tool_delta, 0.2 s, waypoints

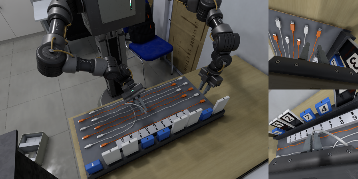R 15 654 466, 50 62 -61, -86 30 -41, 8. L 345 679 600, -17 98 -7, 42 1 -91, 25. Base. Camera 1529, -3 74 67, 100 5 0

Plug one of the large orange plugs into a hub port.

R518556506489500489492 L517508516500510500500 B500500500
